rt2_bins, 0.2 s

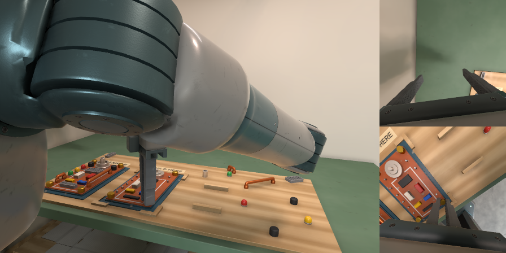R 402 -164 36, 0 0 -100, -82 -57 0, 16. L 804 275 112, 0 0 -100, 8 -100 0, 128. Base. Camera -135 -332 328, 97 13 -20, 14 -99 3

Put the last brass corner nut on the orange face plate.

0 128 128 128 128 128 128 255 128 128 128 128 128 128 0 128 128 128
